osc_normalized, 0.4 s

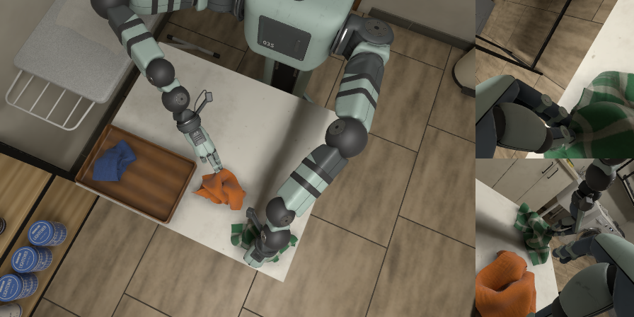R 483 -61 160, 12 17 -98, 56 80 20, 81, tips 13 -11 103, 19 87 105, 5 90 105, -8 33 56. L 662 165 63, -26 5 -96, -94 20 26, 0, tips 11 -30 106, 20 -40 105, 6 -41 106, -9 -36 47. Base. Camera 684 122 1065, -24 -12 -96, -42 91 -1

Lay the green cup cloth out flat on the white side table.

[0.095, 0.098, -0.042, -0.041, -0.003, 0.014, -0.91, -0.003, 0.038, 0.007, 0.003, -0.048, 0.002, 0.003, -0.034, 0.004, 0.000, 0.000, 0.000, -0.048, 0.024, 0.101, -0.014, -0.097, 0.000, 1.00, 0.000, 0.000, 0.000, 0.000, 0.000, 0.000, 0.000, 0.000, 0.000, 0.000, 0.000, 0.000, 0.000, 0.000, 0.000]
